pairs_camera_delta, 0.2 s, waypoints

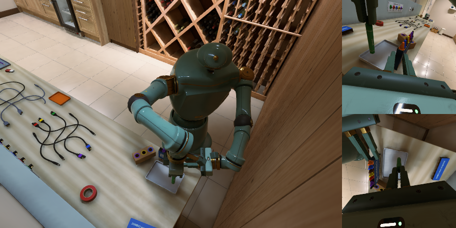R 14 223 718, -5 68 74, -5 73 -68, 8. L 57 209 819, -97 6 22, 10 -73 67, 20. Camera 1658, 4 -67 -74

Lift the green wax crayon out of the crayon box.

R: position x=+0 y=+11 z=+10 rotation rx=-0.3 ry=-0.2 rz=-0.1 grip=-4 | L: position x=+0 y=+0 z=+0 grip=-1
